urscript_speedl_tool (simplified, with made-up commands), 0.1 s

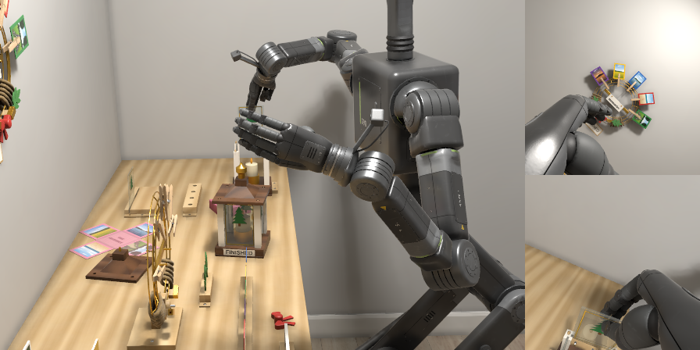R -45 497 2143, -28 96 8, 4 -7 100, 0, tips 15 39 124, 24 51 126, 6 53 125, -10 43 56, -22 42 51. L -1 320 1263, -67 -18 73, 64 36 68, 96, tips 15 12 123, 21 -106 124, 4 -106 125, -13 -107 122, -28 -104 102. Base. Camera 752, -1 32 95, 100 2 0

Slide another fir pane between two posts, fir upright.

right: speedl(in_tool([-0.001, 0.002, 0.009, -0.01, 0.04, 0.09]), a=5)
right: rq_move(255)
right: set_thumb([0.000, 0.000, 0.000])
right: set_index([0.000, 0.000, 0.000])
right: set_middle([0.000, 0.000, 0.000])
right: set_ring([0.000, 0.000, 0.000])
right: set_little([0.000, 0.000, 0.000])
left: speedl(in_tool([0.000, 0.000, 0.000, 0.00, 0.00, 0.00]), a=5)
left: rq_move(0)
left: set_thumb([0.000, 0.000, 0.000])
left: set_index([0.000, 0.000, 0.000])
left: set_middle([0.000, 0.000, 0.000])
left: set_ring([0.000, 0.000, 0.000])
left: set_little([0.000, 0.000, 0.000])
set_base([0.000, 0.000, 0.00])
